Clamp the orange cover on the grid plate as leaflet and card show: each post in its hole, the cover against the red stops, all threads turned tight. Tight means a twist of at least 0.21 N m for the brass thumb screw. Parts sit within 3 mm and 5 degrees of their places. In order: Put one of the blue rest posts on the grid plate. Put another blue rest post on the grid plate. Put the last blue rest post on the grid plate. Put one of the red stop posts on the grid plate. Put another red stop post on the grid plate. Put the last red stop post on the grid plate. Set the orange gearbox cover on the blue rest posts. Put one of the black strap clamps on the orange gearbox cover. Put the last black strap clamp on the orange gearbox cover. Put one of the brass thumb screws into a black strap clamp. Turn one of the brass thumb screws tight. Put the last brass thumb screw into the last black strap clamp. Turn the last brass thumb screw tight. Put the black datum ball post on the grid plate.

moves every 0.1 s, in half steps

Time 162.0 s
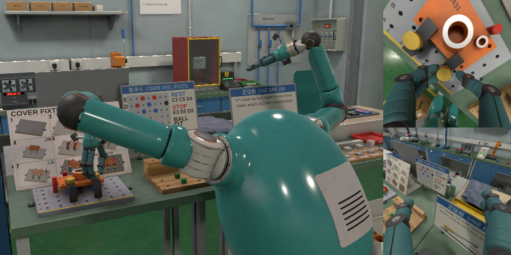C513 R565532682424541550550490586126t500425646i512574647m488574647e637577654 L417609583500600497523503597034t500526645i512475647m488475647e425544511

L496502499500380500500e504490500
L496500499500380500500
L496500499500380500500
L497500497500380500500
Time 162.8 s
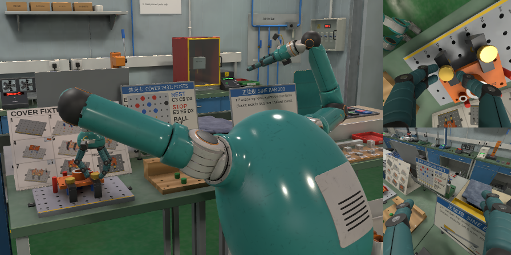C513 R565532682424541550550490586126t500425646i512574647m488574647e637577654 L416610582503600501400503500034t500526645i512475647m488475647e426541508

L501500496500380500500e507484492
L501500496500380500500
L503498497500382500500
L503500497500380500500
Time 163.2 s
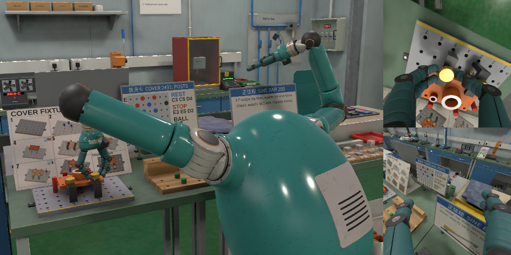C513 R565532682424541550550490586126t500425646i512574647m488574647e637577654 L416610581501600503437503422034t500526645i512475647m488475647e428538507

L503500499500388500500t500496500i500505500m500504500e508482501
L503500499500430500500i500506500m500505500
Lt500496500m500505500
L500502500500496500500t500499500i500502500m500501500
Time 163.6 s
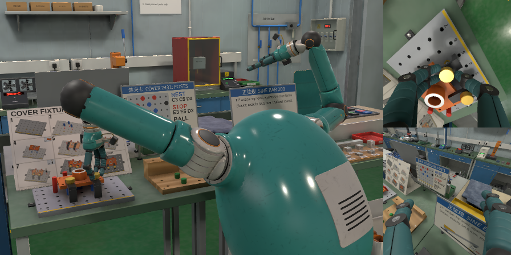C513 R565532682424541550550490586126t500425646i512574647m488574647e637577654 L417609581499600504475503403025t500522645i512480647m488479647e429536507

Lt500494498i500505498m500504498
Lt500489496i500509497m500508497
L500500500500510500500t500485495i500511496m500511497
L497500501500550500500t500487495m500510497
